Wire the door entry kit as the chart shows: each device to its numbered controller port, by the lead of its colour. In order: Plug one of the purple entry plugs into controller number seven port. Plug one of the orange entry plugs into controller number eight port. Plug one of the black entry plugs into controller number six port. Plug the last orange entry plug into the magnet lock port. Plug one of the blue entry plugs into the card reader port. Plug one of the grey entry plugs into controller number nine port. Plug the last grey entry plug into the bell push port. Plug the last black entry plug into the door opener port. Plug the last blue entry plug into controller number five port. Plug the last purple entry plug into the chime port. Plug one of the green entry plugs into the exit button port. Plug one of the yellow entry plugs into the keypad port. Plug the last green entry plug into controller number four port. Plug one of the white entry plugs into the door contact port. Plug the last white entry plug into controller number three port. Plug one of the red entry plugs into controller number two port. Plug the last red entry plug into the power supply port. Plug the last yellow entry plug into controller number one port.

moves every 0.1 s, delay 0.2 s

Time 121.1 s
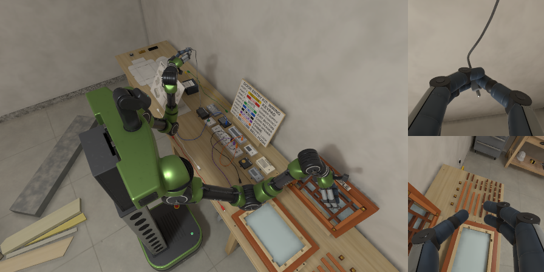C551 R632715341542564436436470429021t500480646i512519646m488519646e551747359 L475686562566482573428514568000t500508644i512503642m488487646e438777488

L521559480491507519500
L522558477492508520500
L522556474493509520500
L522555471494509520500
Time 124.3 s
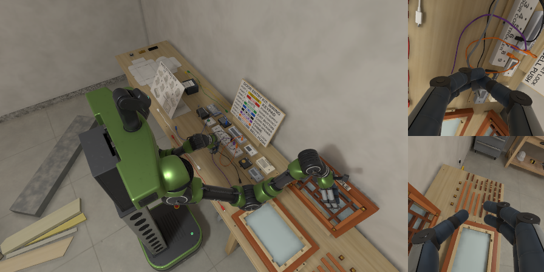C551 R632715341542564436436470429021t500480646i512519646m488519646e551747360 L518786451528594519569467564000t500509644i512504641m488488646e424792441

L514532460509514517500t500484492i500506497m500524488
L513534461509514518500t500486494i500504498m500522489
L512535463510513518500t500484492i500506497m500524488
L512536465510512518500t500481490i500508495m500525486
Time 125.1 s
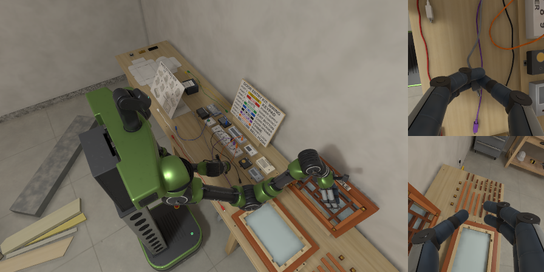C551 R632715341542564436436470429021t500480646i512519646m488519646e551747360 L527808426495592538594491534000t500509644i512504642m488488646e440787431

L507536480510505519500
L505535483509504518500
L504530488508503516500
L502526492507502515500
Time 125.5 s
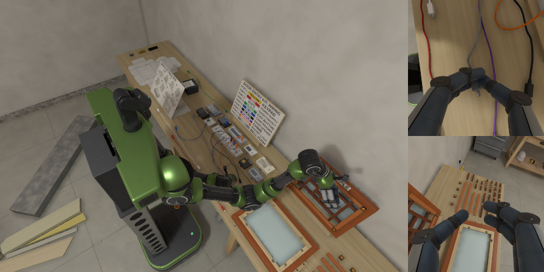C551 R632715341542564436436470429021t500480646i512519646m488519646e551747360 L530821418478583551596509527000t500509644i512504642m488488646e450782424

L501521495506501513500
L500518497505500511500
L500511498503500507500
Lt500483491i500506496m500525487
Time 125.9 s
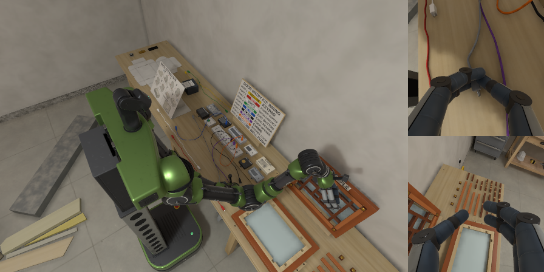C551 R632715341542564436436470429021t500480646i512519646m488519646e551747360 L531830416465573558594524526000t500509644i512504642m488488646e458776419

Lt500485493i500505497m500523488
Lt500484493m500524488
Lt500482491i500508496m500526487
Lt500480490i500508495m500527486
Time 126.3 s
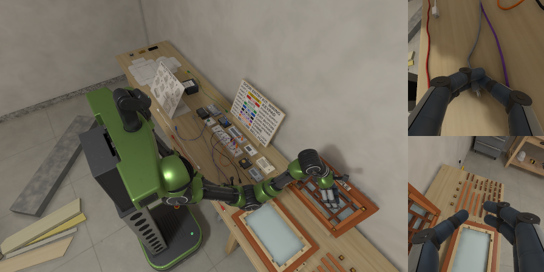C551 R632715341542564436436470429021t500480646i512519646m488519646e551747360 L531831415461570560592528527000t500509644i512504642m488488646e461774418

Lt500490496i500504498m500514494
Lt500501500i500499500m500501500
Lt500502500i500498500m500499500
Lt500502500i500497500m500497500
Lt500503499i500496500m500496500
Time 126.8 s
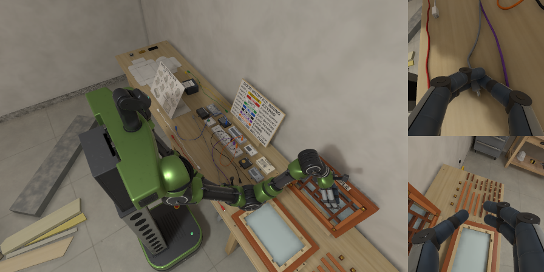C551 R632716341542564436436470429021t500480646i512519646m488519646e551747360 L531831415462570560592528527000t500511645i512504642m488487646e461774418

L498501501t500508500i500486502m500492500
Lt500510501i500483504m500491501
Lt500511502i500485504
Lt500512502i500490503m500499500
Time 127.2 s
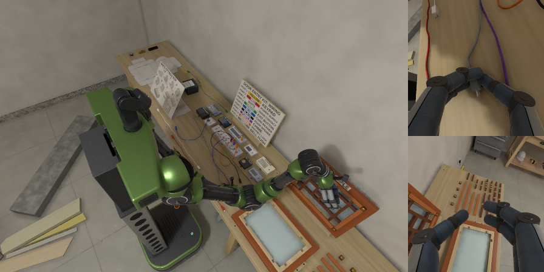C551 R632715341542564436436470429021t500480646i512519646m488519646e551747360 L531832415462570560592528527008t500513644i512495643m488481646e460775418

Lt500512503m500503500
Lt500512503i500496501m500504500
hold
Lt500512503
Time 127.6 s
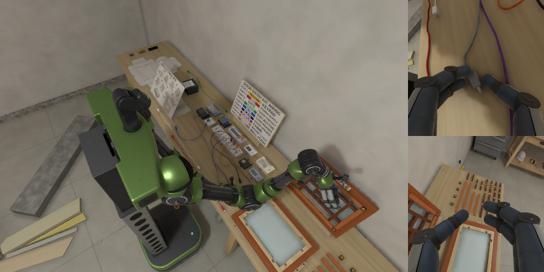C551 R632715341542564436436470429021t500480646i512519646m488519646e551747360 L531831415462570560592528527019t500517644i512483646m488479647e461774418

Lt500512503
L498499502499500498500t500513503
L498494502497500495500t500513504
L497488503495500491500
L497481505493499487500
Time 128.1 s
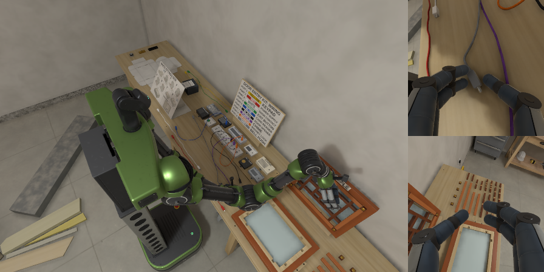C551 R632715341542564436436470429021t500480646i512519646m488519646e551747360 L531831415462571559593526527023t500521645i512481647m488481647e459776418

L496477506491497484500t500497500
L495478506490494482500t500491498
R494502501 L495481506489491481500t500491498
R488510503 L495483507489489482500t500494498
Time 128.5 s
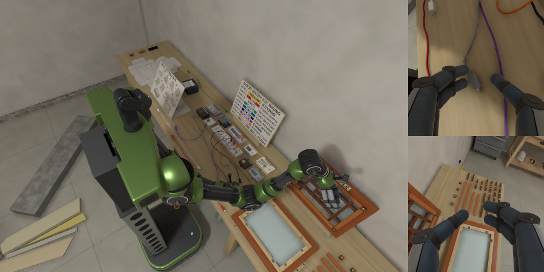C551 R632715341542564436436470429021t500480646i512519646m488519646e551747360 L531825416473581552595515527030t500528648i512481647m488481647e451782423

R481519505 L496484507489488482500
R473528507 L496485507488487483500
R466535508500501501500 L496485507488487483500
R460541509 L495485508488486483500
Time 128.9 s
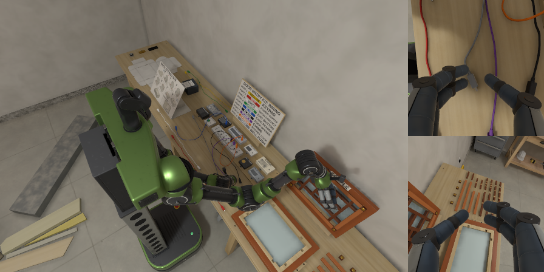C551 R628720342542564436436470429021t500480646i512519646m488519646e547753360 L530820418486591538593499538022t500521645i512481647m488481647e444786428

R457544509501502501500 L495486509488486484500
R455547510 L495487509488486484500
R454548510501502501500 L495487508488486484500
R454548510501502502500 L495488509488485484500
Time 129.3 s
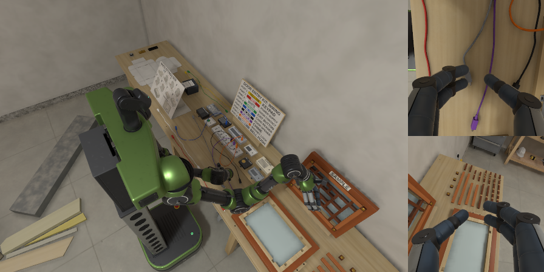C551 R615733345541565436436470429021t500480646i512519646m488519646e534767362 L529815420499597523584488553022t500521645i512481647m488481647e438788432

R454548510 L495488509487485485500
R454548511501502502500 L495488509487485485500
R454548510 L494489509487485486500
R455547510 L494489510487485486500
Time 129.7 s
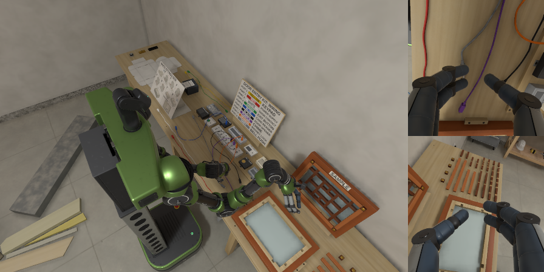C551 R600750348539566436435470430021t500480646i512519646m488519646e517780361 L528812423515598510571483568022t500521645i512481647m488481647e432790436

R456545510501501501500 L494489510487484486500
R459542509 L494490510487484486500
R464538508500501501500 L495490510487484487500
R468534507500501501500 L495490511487484487500
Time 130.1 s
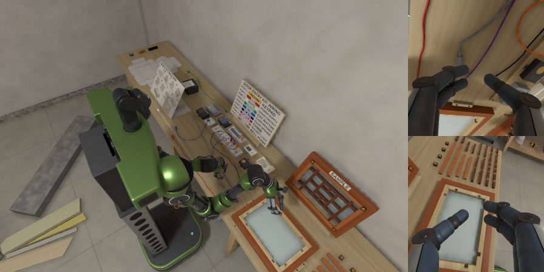C551 R586766352537567436434470431021t500480646i512519646m488519646e497789359 L527808425530595499554484582022t500521645i512481647m488481647e425792439

R473528506 L494490511487484487500
R477523505 L494491511487484487500
R483516503 L494492511486484487500
R490509502 L494492510486484487500
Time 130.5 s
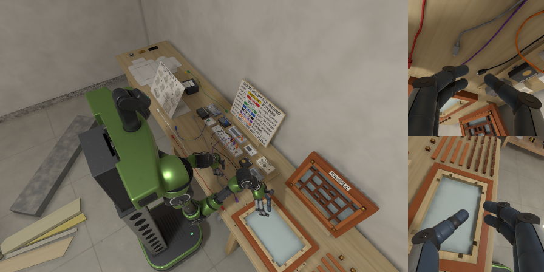C551 R576777354536567436434469431021t500480646i512519646m488519646e482792355 L526805429545589492536491593022t500521645i512481647m488481647e419792442

L494492510486483487500
L494492511487483488500
L494492511487483488500
L494492511487483488500
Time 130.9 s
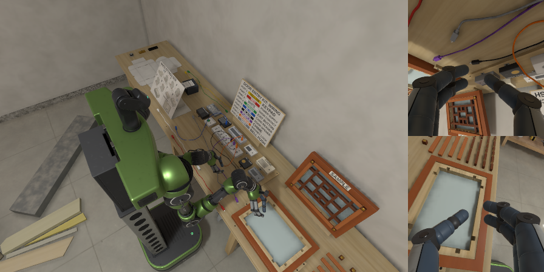C551 R573781355536567435434469431021t500480646i512519646m488519646e479792354 L525802432560579488517502599022t500521645i512481647m488481647e412793444

L494493511486484488500
L494493511486484488500
L494493511486483488500
L494494511487483488500
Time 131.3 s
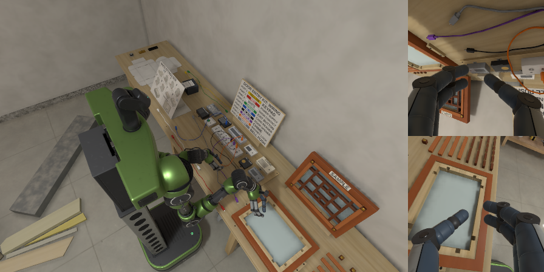C551 R573781355536568436434469431021t500480646i512519646m488519646e479792354 L523799436572568489499517599022t500521645i512481647m488481647e406793445

L494494512487483488500
L494495512487483488500
L494494512487483487500
L494495511487483487500
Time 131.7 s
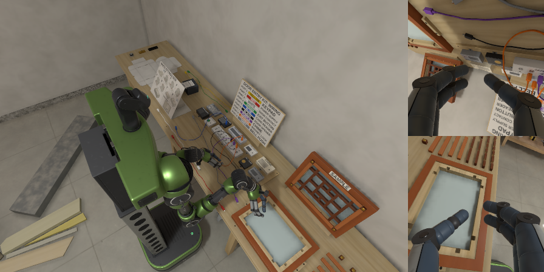C551 R573781355536568436434469431021t500480646i512519646m488519646e479792354 L522797440583556495483534593022t500521645i512481647m488481647e401792447

L494495511486483488500
L494495511486483488500
L494496512487483488500
L494496512487483488500
